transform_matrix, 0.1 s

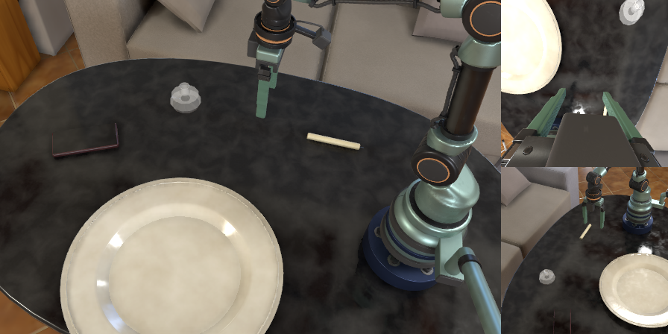R 345 -128 232, 0 0 -100, -2 -100 0, 73. Camera 257 497 850, 10 -59 -80, -97 -24 5
matrix: 1.000 -0.025 0.005 0.345 -0.025 -1.000 -0.002 -0.128 0.005 0.002 -1.000 0.232; gripper: 0.073

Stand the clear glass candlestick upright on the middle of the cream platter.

matrix: 0.996 -0.086 0.035 0.382 -0.086 -0.996 -0.011 -0.151 0.036 0.008 -0.999 0.214; gripper: 0.069
